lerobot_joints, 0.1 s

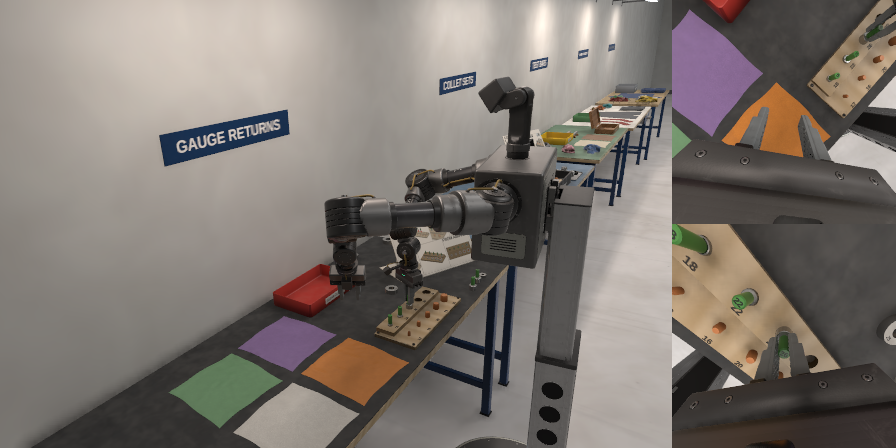R joints 76 6 -115 97 -65 -17 125, 409 -61 68, 0 0 -100, 83 -56 0, 14. L joints 99 44 -123 112 -43 -2 85, 503 233 213, 12 -33 -94, -94 -35 0, 42. Torso joints 924. Base. Camera -165 1491 985, 46 -82 -34, -88 -47 -5
{"right_j1.pos": 75.8, "right_j2.pos": 5.8, "right_j3.pos": -115.3, "right_j4.pos": 97.3, "right_j5.pos": -65.2, "right_j6.pos": -17.4, "right_j7.pos": 125.1, "right_grip.pos": 13, "left_j1.pos": 98.9, "left_j2.pos": 43.9, "left_j3.pos": -122.7, "left_j4.pos": 111.7, "left_j5.pos": -42.6, "left_j6.pos": -1.7, "left_j7.pos": 84.6, "left_grip.pos": 38, "t1.pos": 924.3, "forward.pos": 0.0, "left.pos": 0.0, "turn_left.pos": 0.0}

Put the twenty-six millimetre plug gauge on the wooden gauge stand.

{"right_j1.pos": 75.5, "right_j2.pos": 5.8, "right_j3.pos": -115.4, "right_j4.pos": 97.1, "right_j5.pos": -65.1, "right_j6.pos": -17.6, "right_j7.pos": 125.0, "right_grip.pos": 8, "left_j1.pos": 98.9, "left_j2.pos": 43.9, "left_j3.pos": -122.7, "left_j4.pos": 111.7, "left_j5.pos": -42.6, "left_j6.pos": -1.7, "left_j7.pos": 84.6, "left_grip.pos": 38, "t1.pos": 924.3, "forward.pos": 0.0, "left.pos": 0.0, "turn_left.pos": 0.0}
